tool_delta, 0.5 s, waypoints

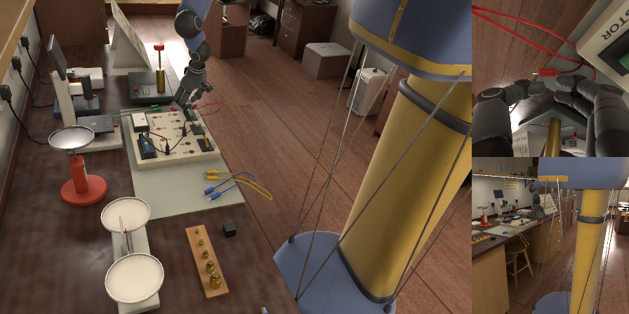R -130 642 1221, -16 93 33, -64 15 -75, 15, tips 0 -20 158, 15 18 160, -15 18 160. Base. Camera 1431, 5 59 81, 100 -9 0

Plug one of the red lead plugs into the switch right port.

R499501494506505398500t500500500i500500499m500500500 B500500500
